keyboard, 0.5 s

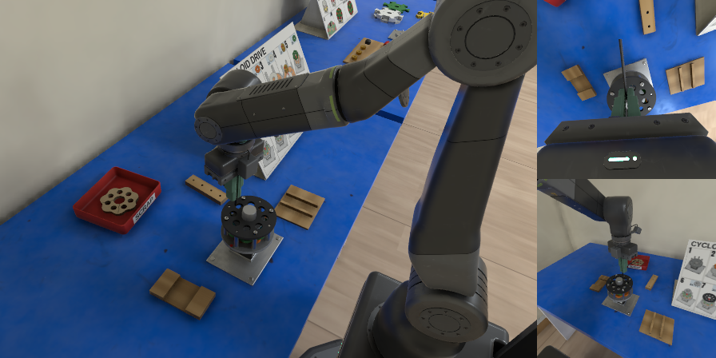R -20 568 545, 0 100 0, 68 0 74, 3. Base. Camera 736, 6 69 72, 100 -9 0

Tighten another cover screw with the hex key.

> a9 s19 q58 x3
